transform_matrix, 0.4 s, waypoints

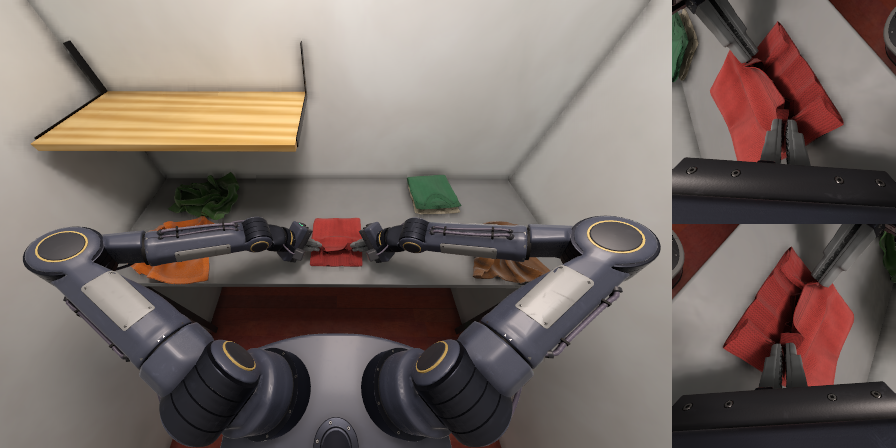R 438 -64 847, 32 60 -74, 58 49 65, 4. L 439 63 847, 31 -60 -73, -58 49 -65, 5. Base. Head 0 52. Camera 48 0 1468, 61 0 -79, 0 -100 0
right matrix: -0.751 0.580 0.318 0.438 0.633 0.494 0.595 -0.064 0.188 0.648 -0.738 0.847; gripper: 0.004
left matrix: -0.756 -0.576 0.311 0.439 -0.626 0.495 -0.603 0.063 0.193 -0.650 -0.735 0.847; gripper: 0.005
base: 0.000 0.000 0.000
head: 0.000 0.908

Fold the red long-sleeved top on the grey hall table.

right matrix: -0.759 0.570 0.315 0.436 0.626 0.508 0.592 -0.064 0.177 0.646 -0.742 0.844; gripper: 0.006
left matrix: -0.766 -0.564 0.308 0.437 -0.617 0.514 -0.595 0.064 0.177 -0.646 -0.742 0.845; gripper: 0.007
head: 0.002 0.906
